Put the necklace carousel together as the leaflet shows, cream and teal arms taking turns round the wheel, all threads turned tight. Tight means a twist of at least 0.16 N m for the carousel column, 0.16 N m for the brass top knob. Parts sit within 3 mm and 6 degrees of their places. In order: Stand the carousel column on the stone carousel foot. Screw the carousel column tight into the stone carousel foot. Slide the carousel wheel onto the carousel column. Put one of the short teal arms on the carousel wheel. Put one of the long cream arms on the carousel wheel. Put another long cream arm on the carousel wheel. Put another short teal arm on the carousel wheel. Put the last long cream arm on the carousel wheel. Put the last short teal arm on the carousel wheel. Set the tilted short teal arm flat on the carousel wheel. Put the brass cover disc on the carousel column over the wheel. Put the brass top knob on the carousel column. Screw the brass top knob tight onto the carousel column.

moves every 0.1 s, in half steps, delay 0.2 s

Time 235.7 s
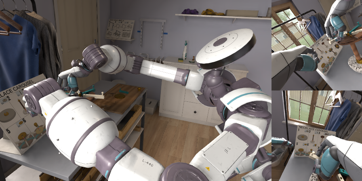C522 R426598459480596482420494559001t525543633i528572635m509556579e504579555 L413603418477594523566533432000t545404617i540364650m507451581e533594328

hold
R500504500502502498500
R500508500505504495500
R500512500
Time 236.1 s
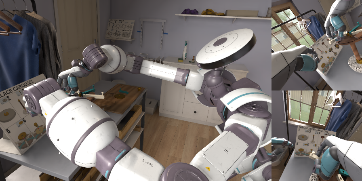C522 R426598459480596482419494559001t525543633i528572635m509556579e504579555 L413603417477594523566533432000t545404617i540364650m507451581e533594328

R500514500
R498516502502500498500
R498512500505500495500
R498512498511500492500
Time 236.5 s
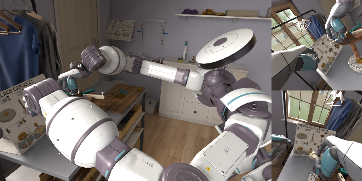C522 R426601459482597484420495560001t525543633i528572635m509556579e504579553 L413603417477594523566533432000t545404617i540364650m507451581e533594328

R499514496515500491500e496482476
R499514496515500491500e498474478
R500508498511500492500e499474480
R500502498e500484490
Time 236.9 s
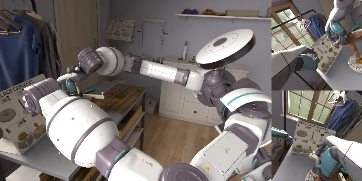C522 R426604459488599493420494559001t525543633i528572635m509556579e503576549 L413603417477594523566533432000t545404617i540364650m507451581e533594328

hold
hold
hold
hold
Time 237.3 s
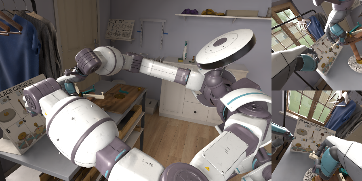C522 R426604459490599495419495559001t525543633i528572635m509556579e503574548 L413603417477594523566533432000t545404617i540364650m507451581e533594328

R500500500t501506498i500493497
Rt501500500i500499500
Rt500499500i500501500
hold
Rt500499500i500501500
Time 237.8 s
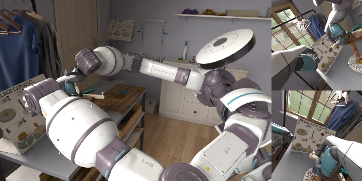C522 R426604459490599495419495559002t525541633i528573635m509556579e503574548 L413603417477594523566533432000t545404617i540364650m507451581e533594328

Ri500501500
Rt500495500i500505500m500500501
Rt500490501i499510499m500499506
Rt499493500i498508500m500500507
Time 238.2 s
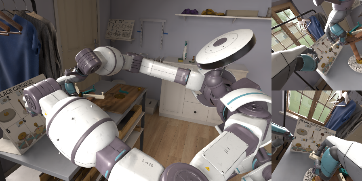C522 R426604459490599495419495559006t525540633i528575635m509556579e503574548 L413603417477594523566533432000t545404617i540364650m507451581e533594328

Rt499497500m500500507
Rm500500507
Rt500501500m500499506
Rm500499505
